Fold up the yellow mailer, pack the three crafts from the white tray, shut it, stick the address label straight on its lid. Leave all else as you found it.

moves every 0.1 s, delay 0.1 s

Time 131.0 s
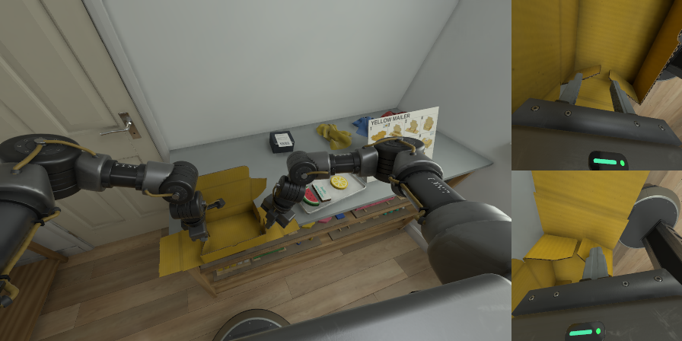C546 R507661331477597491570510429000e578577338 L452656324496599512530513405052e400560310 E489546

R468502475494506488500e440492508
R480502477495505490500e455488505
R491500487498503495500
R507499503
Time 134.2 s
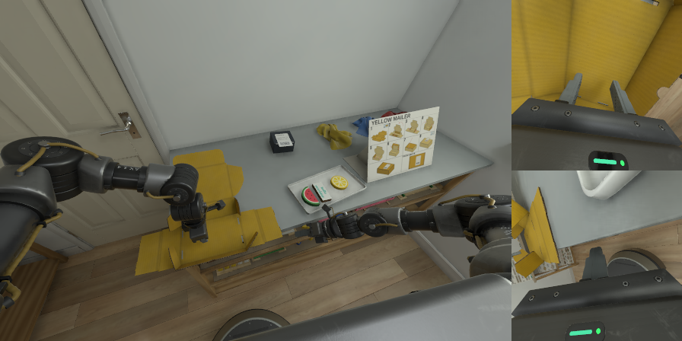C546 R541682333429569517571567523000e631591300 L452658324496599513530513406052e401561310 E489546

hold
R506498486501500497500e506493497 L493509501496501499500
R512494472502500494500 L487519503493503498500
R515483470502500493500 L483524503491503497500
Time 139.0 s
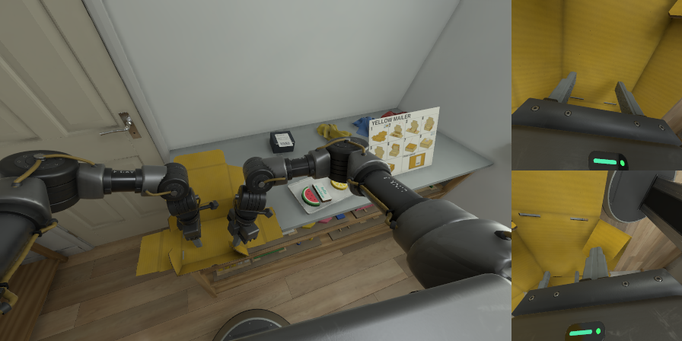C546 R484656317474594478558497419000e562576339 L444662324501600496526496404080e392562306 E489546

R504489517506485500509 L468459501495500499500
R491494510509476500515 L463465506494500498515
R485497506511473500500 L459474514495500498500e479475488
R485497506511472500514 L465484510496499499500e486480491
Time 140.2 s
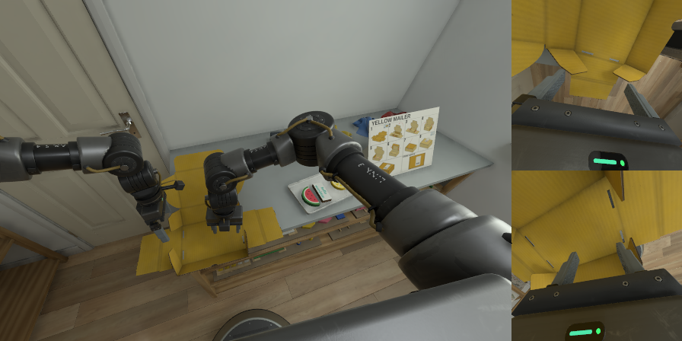C546 R472657323495600504598504517082e527563334 L424643323505599487531486406109e379546298 E489546

R486529485505489498500e471516484
R488531483
R495523486
R501513488
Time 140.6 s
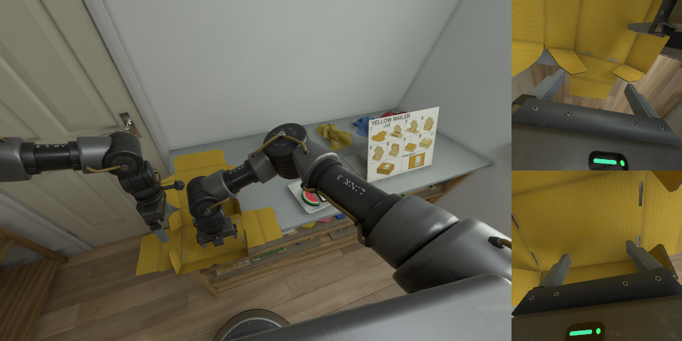C546 R466668317497599510595500532101e517570329 L424643323505599487531486406109e379546298 E489546

R505506488
R505503486
R505502486
R504501485
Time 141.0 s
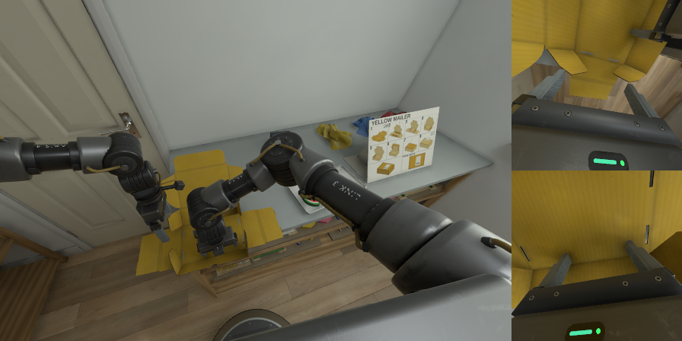C546 R467670312497599510595500531101e517572328 L424643323505599487531486406109e379546298 E489546

R505501484
R503499493500500500482
R499496512501500500500
R495495529502500500465
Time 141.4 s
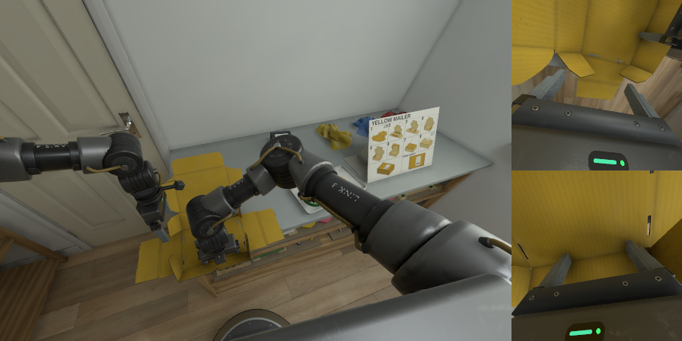C546 R469670308496599510595500531099e518572328 L424643323505599487531486406109e379546298 E489546

R494498536502500500500
R495502531502500500500
R497504517
R499505505
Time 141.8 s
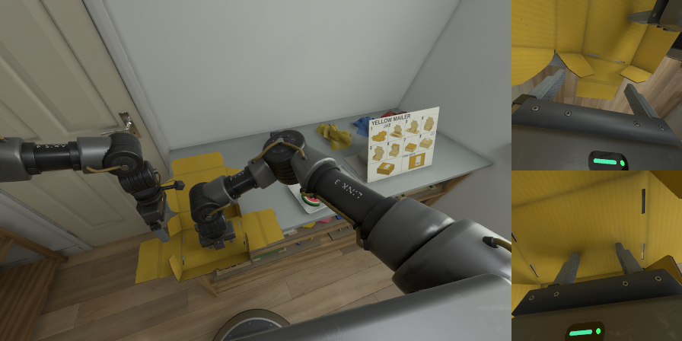C546 R467670321497599513595499531066e519571329 L424643323505599487531486406109e379546298 E489546

R500505499
R500505499
R501507500
R501508500
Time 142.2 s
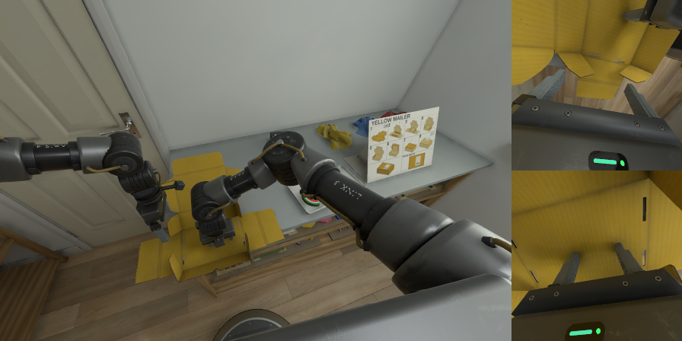C546 R466671322496599513595500531066e519572329 L424643323505599487531486406109e379546298 E489546

hold
hold
L495507509493501498500
L491515515486502496500
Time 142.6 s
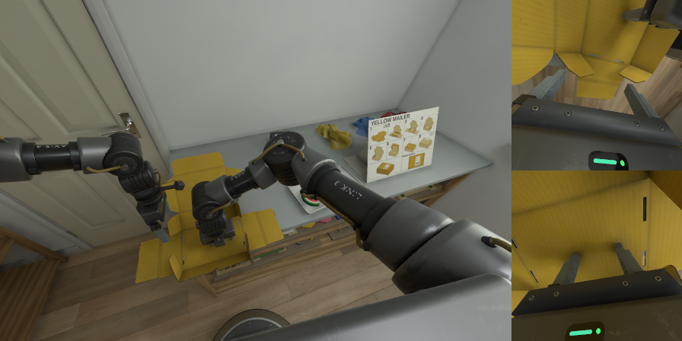C546 R466671322496599513595500531066e519572330 L424643323505599487530486406109e380547299 E489546

L492522515487501496500
L496523507493501498500
L501514492500500500500
L505501480506500502500
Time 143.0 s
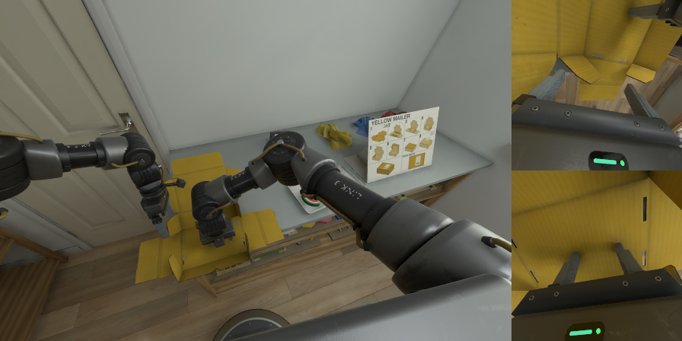C546 R466671321496599513595500531066e519572329 L422651327509596472528471409109e385553303 E489546

L507496474507500502500
L509498472504500501500
L509502472
L508505474501500500500
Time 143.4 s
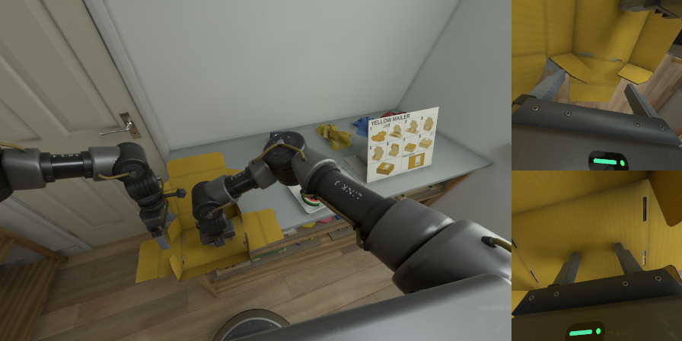C546 R466671322496599513595500531066e519572330 L425651317506598480529479407109e378553298 E489546

L505506483502500500500e495502497
L502506491503500501500
L501505497503500501500
L501505498503500501489
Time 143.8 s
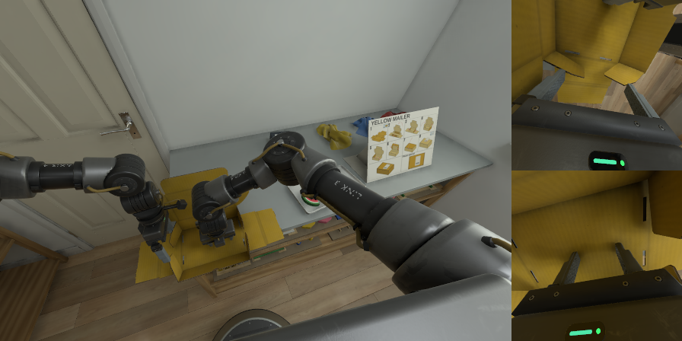C546 R466671322496599513595500531066e519572330 L427652310505599484529483406109e376554297 E489546

L499504501
L498505504500500500480
L498507506501500500500
L498507507502500501489
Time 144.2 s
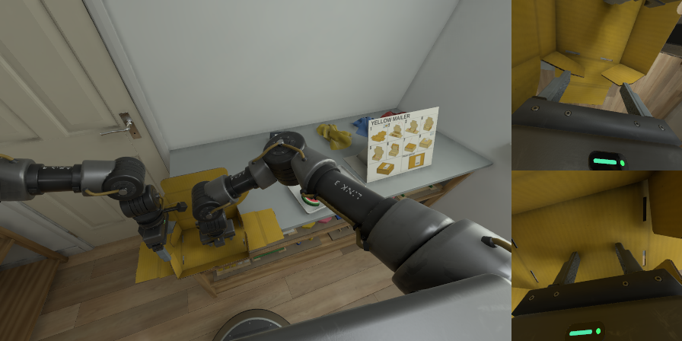C546 R466671322496599513595500531066e519572330 L427653311505599486529486405086e376554297 E489546

L498508507503500501500
L498507506504500502491
L498509506506500502500
L498508506508500503492
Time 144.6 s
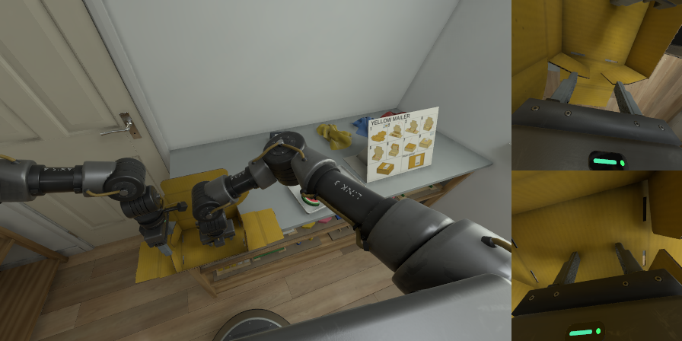C546 R466671322496599514595500531066e519572330 L426654313503600491529490405065e376555297 E489546

L498510506511500503500
L498509505513500504493
L498511504514500505500
L500510504514500504500
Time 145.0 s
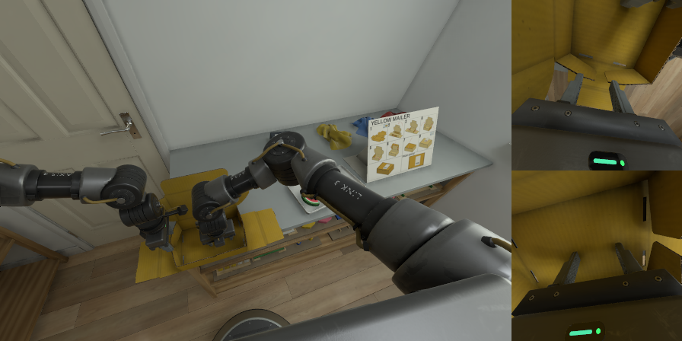C546 R466671322496599514595500531066e519572330 L425656315498600509529509405047e376557297 E489546

L505510504509500503500
R501505499500500500480 L511510504
R504489498501501500500 L515510504
R508471496503502502460e504476507 L515512503
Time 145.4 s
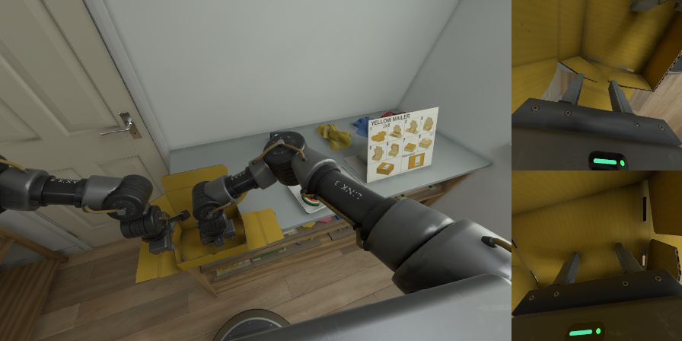C546 R467671322495599514595500531065e519571330 L428656317494598521529522407046e380558300 E489546

R511457497504502508500e521468516 L515513502
R516455497503501514466 L512514502
R524460498503501517500 L507514500
R532468499502501518493 L502513500
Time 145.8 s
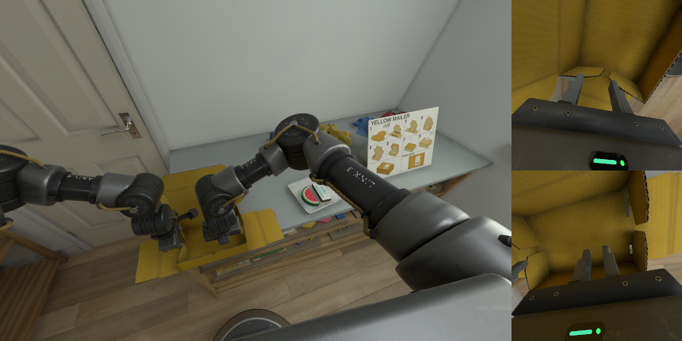C546 R472654320483597519595511529009e533560338 L433656318494598521529522407047e384559303 E489546

R541482497502502517500 L498513499498500500500
R549493496501502516495
R555500495501502516500
R556504495501502515500 L497512500
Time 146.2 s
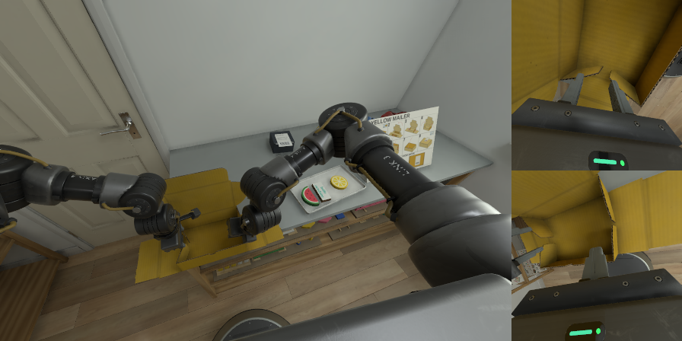C546 R490647318461589523590533528000e566565342 L434656318495598521529521407047e384559302 E489546

R552515494500501511500 L496512500
R547527493499501508500
R544536493498500507500e597547435 L496512500
R542539495497500508500e583535430
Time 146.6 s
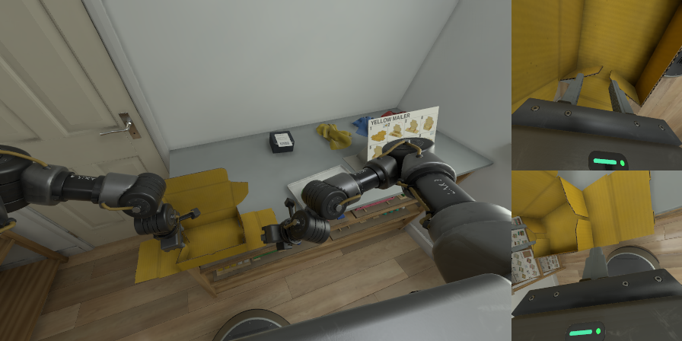C546 R510654315448583523585546526000e607585324 L434656318495598520529521406047e383559302 E489546

R538544500496500513500e569526430
R531548505495500518500e547520442
R520552513497500516500e520519465
R508550518499500510500e497521487
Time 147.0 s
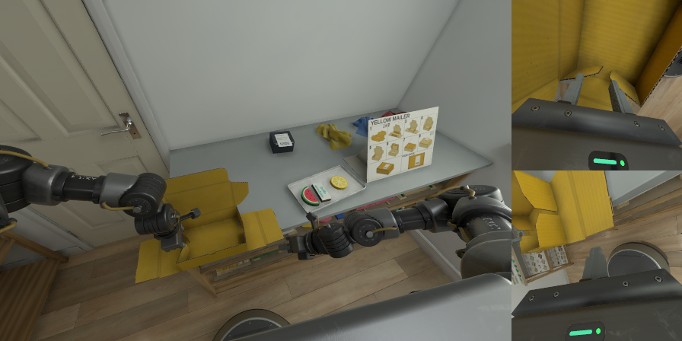C546 R524672315434573518575563522000e627594303 L434656318495598520529521406047e383559302 E489546

R498533519
R495514518
R494502518
R494501516
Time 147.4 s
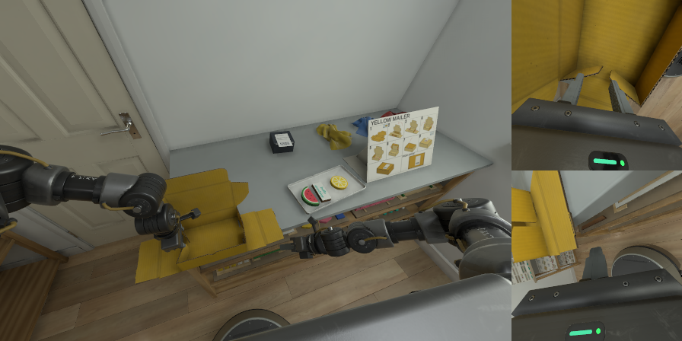C546 R524683322430569517571567522000e623598304 L434656318495598520529521406047e384559302 E489546

R495501511
R497501505
hold
hold
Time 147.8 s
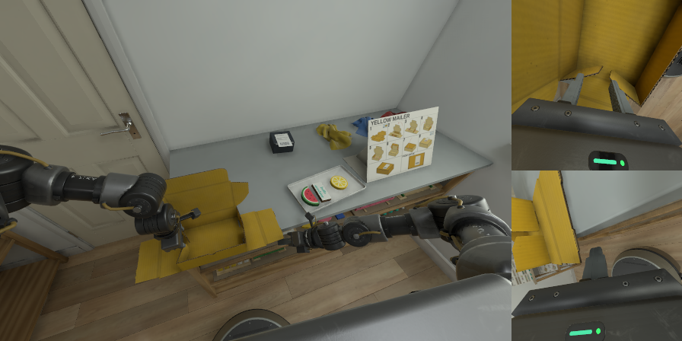C546 R523683325430569518571567522000e622598305 L434656318495598520529521406047e384559302 E489546

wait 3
R498501502
R497501502
hold
hold
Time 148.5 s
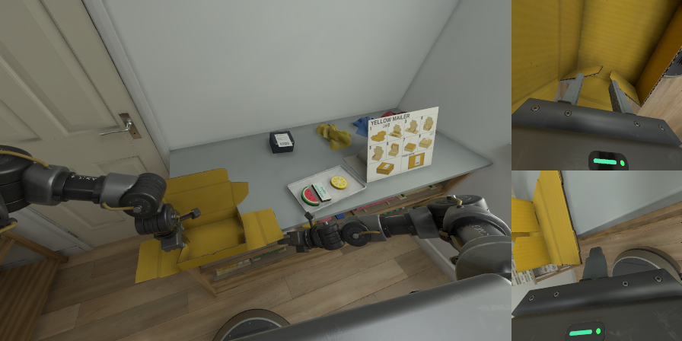C546 R522683325430569518571567522000e622598305 L434656318495598520529521406047e383559302 E489546

hold
R499487503
R498472504499499499510
R495464504498498499507
R492464503498498499508
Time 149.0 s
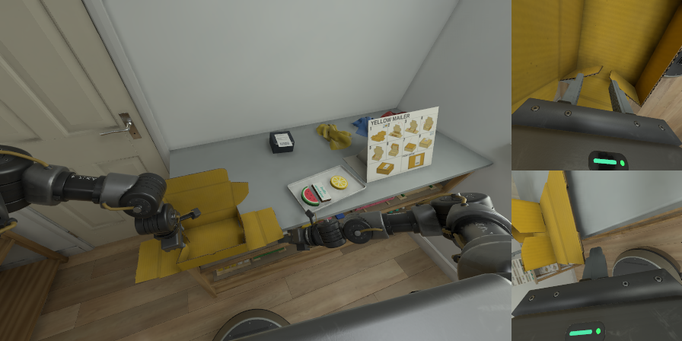C546 R522676326430570517571566522000e624593307 L434656318495598520529521406047e383559302 E489546

R487466501498498500500
R483468501498499500504
R478469501498499500500e490486518
R475471501498498499503
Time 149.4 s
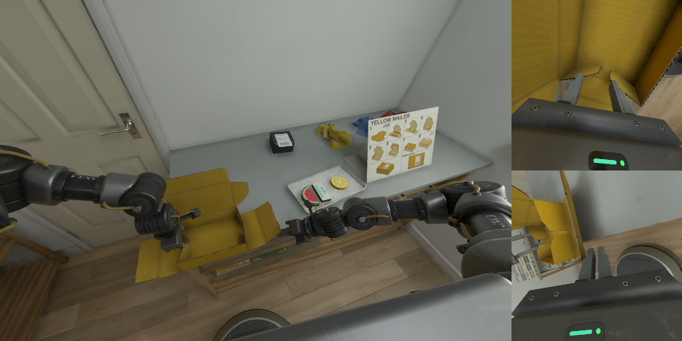C546 R517662326430570514571567522007e623587312 L434656318495598519529520406048e383559302 E489546

R472474500498498499500
R469477500
R468479500498499499500
R466481501498498499504
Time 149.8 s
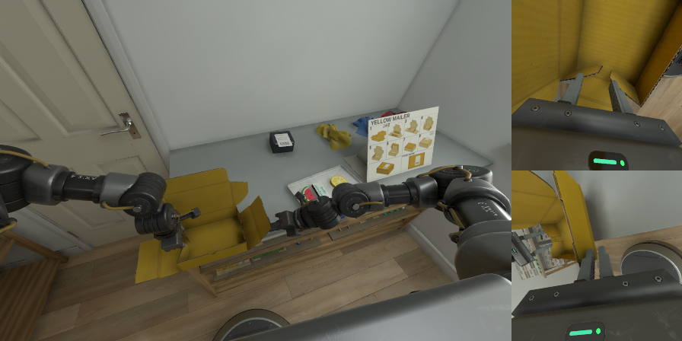C546 R507651325430571511571567522009e614583320 L434656318495598520529521406047e383559302 E489546

R464484501498498499500
R466489501
R477493502499499500500
R489498502
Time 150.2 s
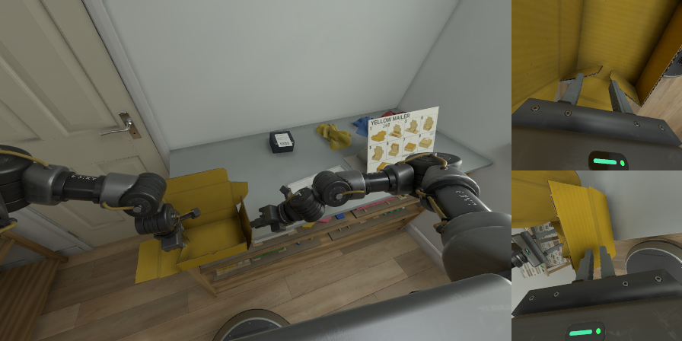C546 R495646325431572508571567522013e605582327 L434656318495598520529521406047e384559302 E489546

hold
hold
R497505502499500500515
R495509503499499500529
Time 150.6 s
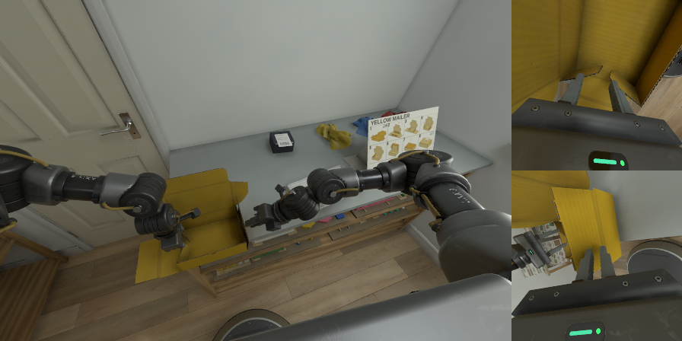C546 R493645325430571507571567522013e602582328 L434656318495598520529521406047e383559302 E489546

R494511504499499499500
R493511504499499499527
R493510504498499499500
R492510503498499500508
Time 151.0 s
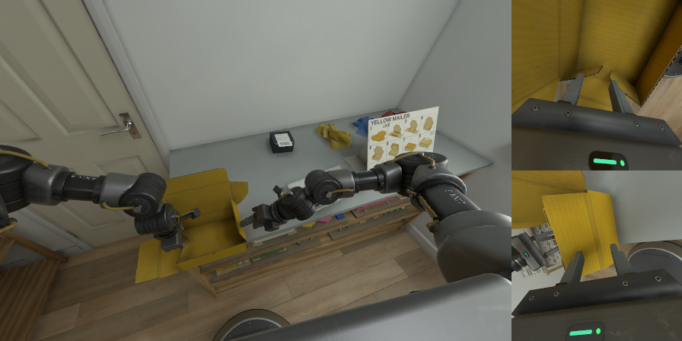C546 R491649326431572505571567523057e600584329 L434656318495598520529521406047e383559302 E489546

R491510502500499497500
R489510500502500495505e481498509
R488510499502500493500e475497511
R487510498502500492495
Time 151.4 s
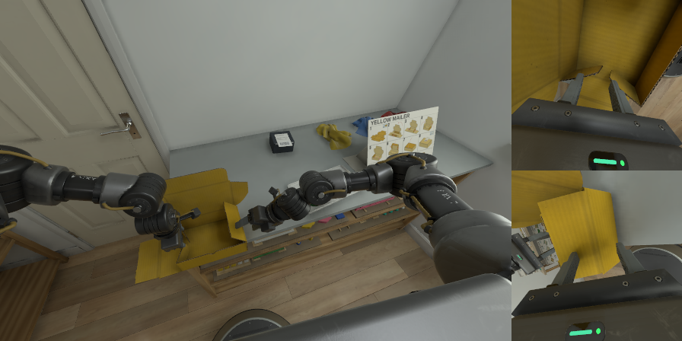C546 R489652326433574504572565524069e596585330 L434656318495598520529521406047e383559302 E489546

R487511498503500488500
R489512498504500485485
R492514499506500480500
R496515500507500476492
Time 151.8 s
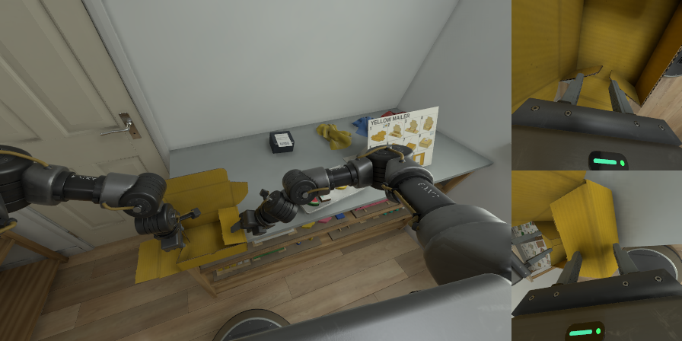C546 R484655325444582508581553526054e582583335 L434656318495598520529521406047e383559302 E489546

R497516501508500473500 L496511499
R499517502508500472495 L495510499499500501503
R501516503508500473500e418480496
R503515502508500475500e421476490
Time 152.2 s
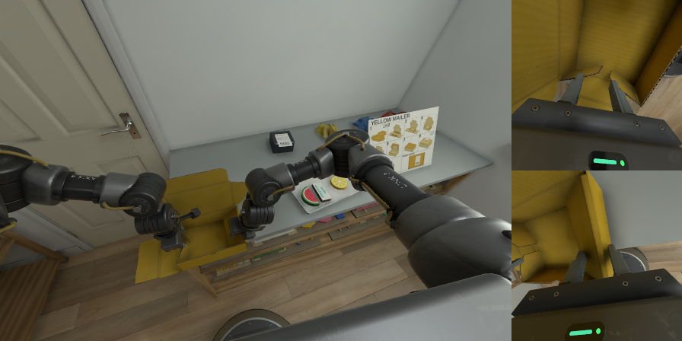C546 R484661324478596518594516530041e546573339 L434656318495598520529520406049e384559302 E489546

R504513502507500479500e432480485 L496509498
R504512503505501483483e449487485 L495509497
R504508503501501493500e481494494 L496509497
R502503502497500503490
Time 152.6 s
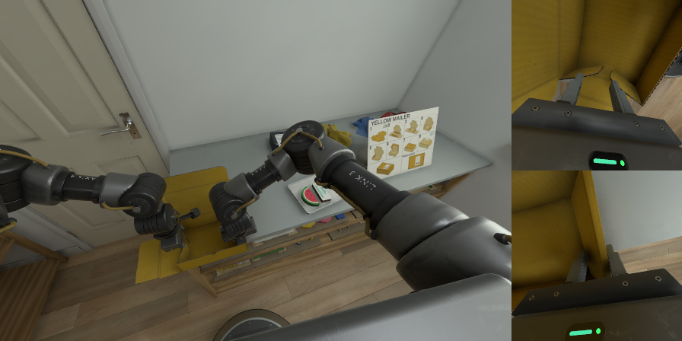C546 R486666325502597526595490530031e528568335 L434656318495598520529521407049e384559302 E489546

R502502502495500507490
R502501502495500507490
R501500502497500503490
R501500502499500500492
